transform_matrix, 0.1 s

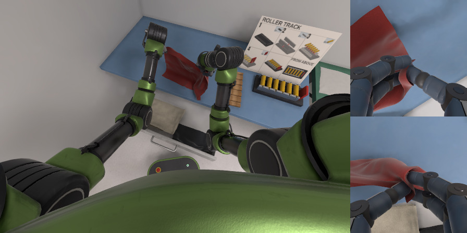R 562 -237 994, 37 -18 -91, -64 -76 -11, 0, tips 0 -5 141, 12 7 144, -12 5 144. L 768 -37 984, 34 -18 -92, 92 25 30, 0, tips 0 1 140, 12 -5 143, -12 -7 145. Base. Head -9 66. Camera 93 -10 1523, 40 -6 -91, -15 -99 0
right matrix: 0.676 -0.635 0.373 0.562 -0.618 -0.765 -0.181 -0.237 0.400 -0.109 -0.910 0.994; gripper: 0.000; thumb: 0.000 -0.005 0.141; index: 0.012 0.007 0.144; middle: -0.012 0.005 0.144
left matrix: -0.175 0.922 0.344 0.768 0.951 0.249 -0.181 -0.037 -0.253 0.296 -0.921 0.984; gripper: 0.000; thumb: 0.000 0.001 0.140; index: 0.012 -0.005 0.143; middle: -0.012 -0.007 0.145
base: 0.000 0.000 0.000
head: -0.149 1.149

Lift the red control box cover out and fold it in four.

right matrix: 0.683 -0.638 0.355 0.570 -0.620 -0.764 -0.179 -0.249 0.385 -0.098 -0.918 0.979; thumb: 0.000 0.015 0.129; index: 0.012 -0.010 0.135; middle: -0.012 -0.010 0.136
left matrix: -0.171 0.917 0.359 0.779 0.951 0.249 -0.183 -0.044 -0.257 0.310 -0.915 0.970; thumb: 0.000 -0.016 0.129; index: 0.012 0.010 0.135; middle: -0.012 0.012 0.135
